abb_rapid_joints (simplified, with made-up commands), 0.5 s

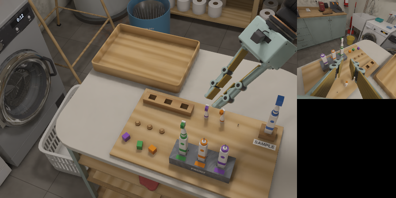R joints 7 28 131 101 37 29, 742 110 1076, 47 54 -70, 76 -65 1, 28. Torso joints 159. Camera 629 723 1839, 30 -55 -78, -91 -40 -8
MoveAbsJ [7.4,28.5,130.6,101.1,37.3,28.8], v10, fine, tool0;
g_MoveTo 27.6;
Set_torso [159.1];

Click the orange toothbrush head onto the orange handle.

MoveAbsJ [13.1,34.6,132.0,101.5,40.4,18.5], v200, fine, tool0;
